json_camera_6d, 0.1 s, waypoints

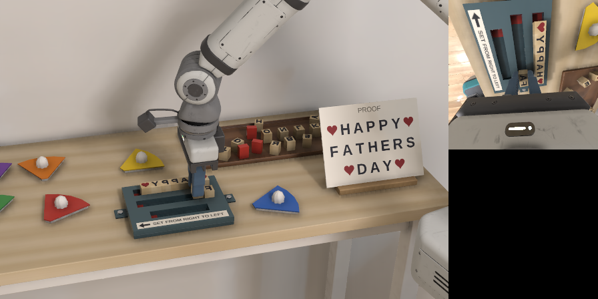R -50 63 1294, -4 80 60, -25 -59 77, 19. Base. Camera 743, 1 -87 -50
{"arm": {"position": [-0.050, 0.063, 1.294], "rotation": [-0.967, 0.117, -0.228, -0.253, -0.591, 0.766], "gripper": 0.019}, "base": [0.000, 0.000, 0.000]}

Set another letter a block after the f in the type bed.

{"arm": {"position": [-0.048, 0.066, 1.293], "rotation": [-0.967, 0.116, -0.229, -0.253, -0.569, 0.783], "gripper": 0.000}, "base": [0.000, 0.000, 0.000]}
